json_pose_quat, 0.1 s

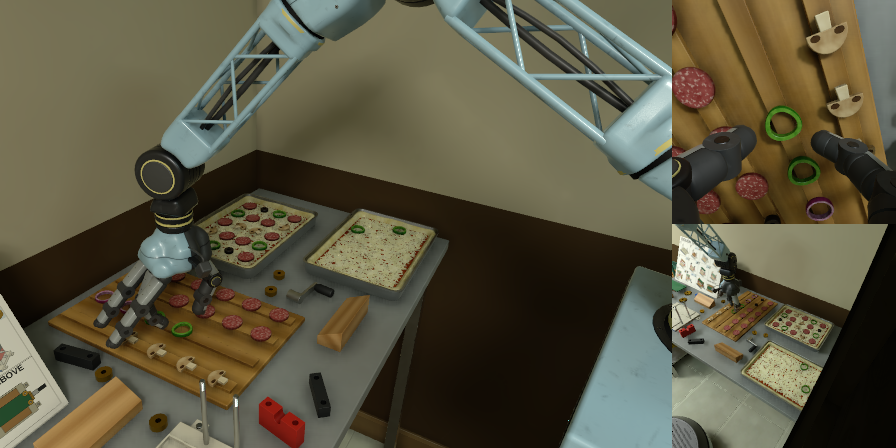R 801 155 945, 1 2 -100, 20 98 2, 46, tips 0 -36 176, 30 125 157, 0 34 178, -30 125 157. Camera 175 573 1515, 51 -72 -46, -79 -61 8
{"arm": {"position": [0.801, 0.155, 0.945], "rotation": [0.004, 0.102, 0.995, 0.008], "gripper": 0.046, "thumb": [0.000, -0.036, 0.176], "index": [0.030, 0.125, 0.157], "middle": [0.000, 0.034, 0.178], "ring": [-0.030, 0.125, 0.157]}}

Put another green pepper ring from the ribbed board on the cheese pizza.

{"arm": {"position": [0.800, 0.154, 0.935], "rotation": [0.004, 0.102, 0.995, 0.009]}}
